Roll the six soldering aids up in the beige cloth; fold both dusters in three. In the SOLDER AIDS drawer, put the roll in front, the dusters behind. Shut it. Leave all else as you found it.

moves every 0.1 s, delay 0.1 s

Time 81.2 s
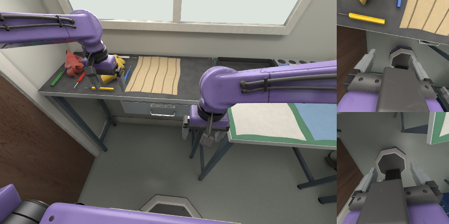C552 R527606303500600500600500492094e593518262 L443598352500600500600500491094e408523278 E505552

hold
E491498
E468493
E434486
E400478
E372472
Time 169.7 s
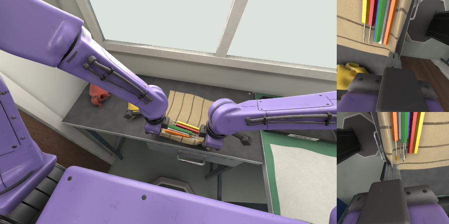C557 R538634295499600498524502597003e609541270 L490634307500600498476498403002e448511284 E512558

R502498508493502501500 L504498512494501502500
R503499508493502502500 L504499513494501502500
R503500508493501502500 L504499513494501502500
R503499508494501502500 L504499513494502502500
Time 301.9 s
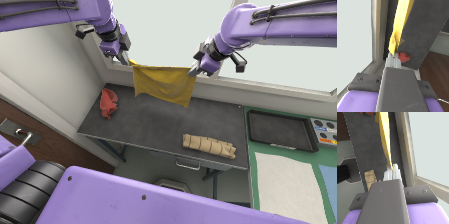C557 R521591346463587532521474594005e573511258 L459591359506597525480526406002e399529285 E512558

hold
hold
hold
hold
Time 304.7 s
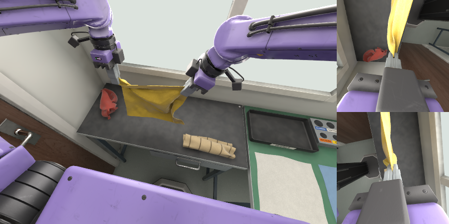C557 R513595323460591512521497598005e574508252 L452598336496598480479480404002e400527285 E512558

R492510471491500501500 L491514469482500505500e504502506
R492510471491500500500 L491514469481500505500
R492511471491500500500 L492514469481500505500
R491511471491500500500 L491514470481500504500
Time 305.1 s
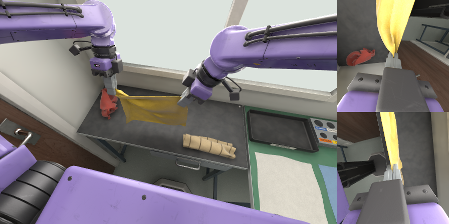C557 R510598314460592503521506598005e574507251 L449602326491592461481460410002e401528287 E512558

R491511471491499500500 L492514470482500504500
R491511471491499500500e497499500 L491513470482500504500
R492511471491499500500e497499500 L492513470482500504500
R492510472492500501500 L492512471483500504500
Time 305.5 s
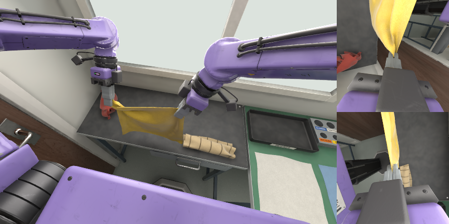C557 R508601304460591493521516597005e573507251 L447606317488582444483442420002e403528289 E512558

R494507480494500501500 L494509479487500503500
hold
R499501496
hold
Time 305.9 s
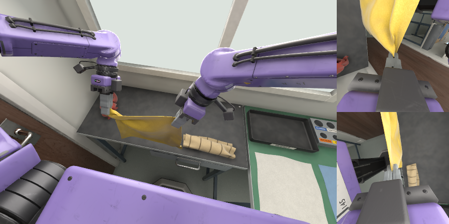C557 R506603299459591489521521596005e573507251 L445609312486575435484433427002e404529291 E512558

hold
hold
R501500499498499499500
hold
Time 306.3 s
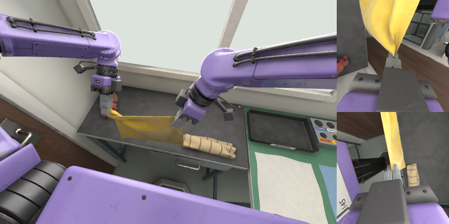C557 R506603299459591489520521596005e573507251 L445609312486575435484433427002e404529291 E512558

R500500500
hold
hold
hold
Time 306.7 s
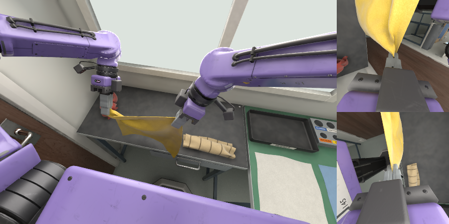C557 R506603299460591488521521595005e573507251 L445609312486575435484433427002e404529291 E512558

hold
hold
hold
hold
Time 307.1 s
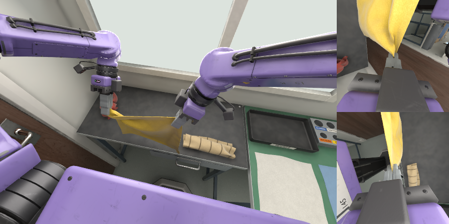C557 R506603299460591488521521595005e573507251 L445609312486575435484433427002e404529291 E512558

hold
hold
hold
hold
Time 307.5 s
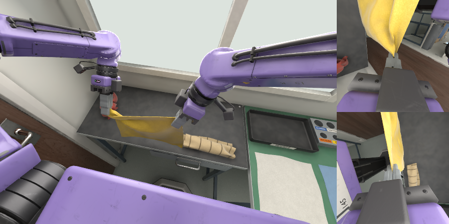C557 R506603299460591488521521595005e573507251 L445609312486575435484433427002e404529291 E512558

hold
hold
hold
hold
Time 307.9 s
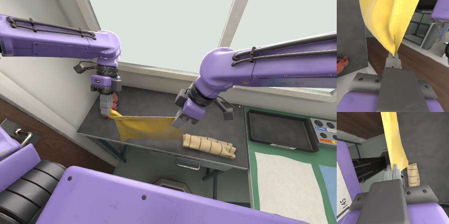C557 R506603299460591488521521595005e573507251 L445609312486575435484433427002e404529291 E512558

hold
hold
hold
hold
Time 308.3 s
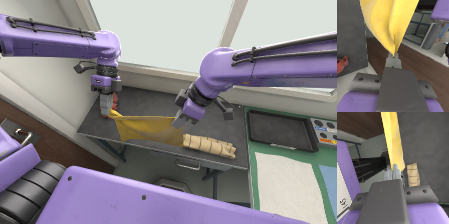C557 R506603299460591488521521595005e573507251 L445609312486575435484433427002e404529291 E512558

hold
hold
hold
hold
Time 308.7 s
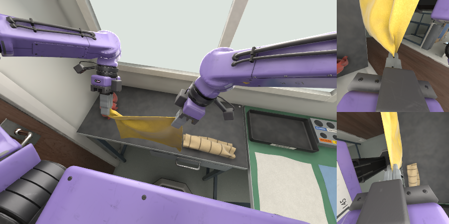C557 R506603299460591488521521595005e573507251 L445609312486575435484433427002e404529291 E512558

hold
hold
hold
hold
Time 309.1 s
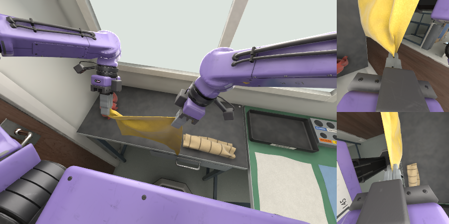C557 R506603299460591488521521595005e573507251 L445609312486575435484434427002e404529291 E512558

hold
hold
hold
hold
